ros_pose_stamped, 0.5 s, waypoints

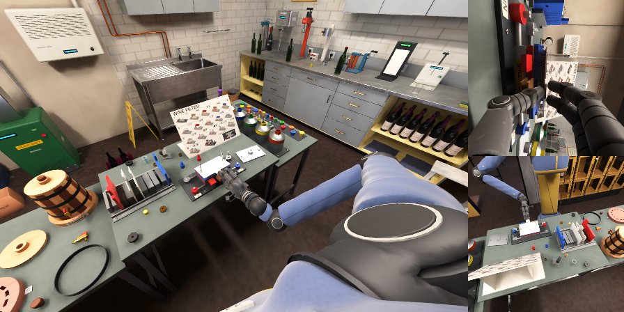R 682 -293 95, 98 15 -11, 11 1 99, 4, tips 0 -14 176, 15 12 178, -15 12 178. Base. Camera 127 -49 777, 65 -36 -67, -49 -87 0
pose: {position: {x: 0.6817, y: -0.2928, z: 0.0953}, orientation: {x: 0.486, y: 0.565, z: 0.508, w: 0.432}}
gripper: {position: 0.0036}
thumb: {thumb_x: 0.0000, thumb_y: -0.0143, thumb_z: 0.1759}
index: {index_x: 0.0152, index_y: 0.0121, index_z: 0.1775}
middle: {middle_x: -0.0152, middle_y: 0.0115, middle_z: 0.1780}
base: {forward: 0.0000, left: 0.0000, turn_left: 0.000}

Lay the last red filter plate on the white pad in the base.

pose: {position: {x: 0.6566, y: -0.2819, z: 0.1282}, orientation: {x: 0.475, y: 0.590, z: 0.501, w: 0.419}}
gripper: {position: 0.0102}
thumb: {thumb_x: 0.0000, thumb_y: -0.0183, thumb_z: 0.1759}
index: {index_x: 0.0152, index_y: 0.0171, index_z: 0.1775}
middle: {middle_x: -0.0152, middle_y: 0.0175, middle_z: 0.1780}
